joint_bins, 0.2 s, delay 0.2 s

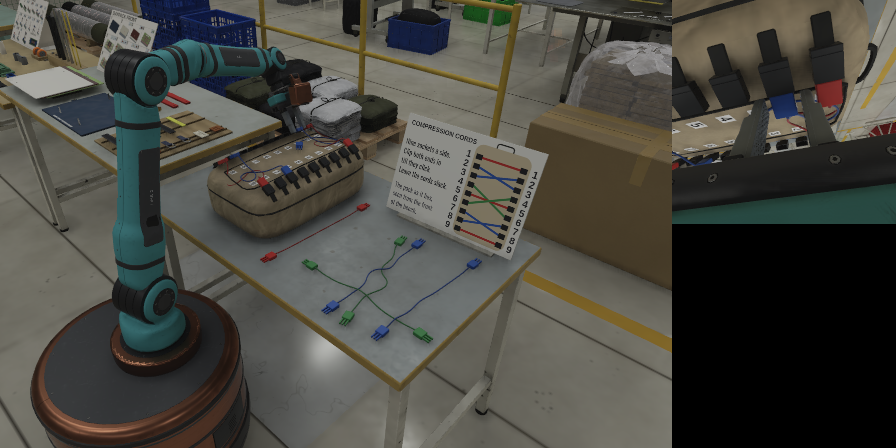R joints -37 8 98 -31 84 111, 642 303 180, 21 -48 -85, 92 38 1, 34. Camera 106 -1217 884, 34 75 -56, 91 -41 0

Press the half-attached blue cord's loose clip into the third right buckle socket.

137 121 122 153 129 150 79
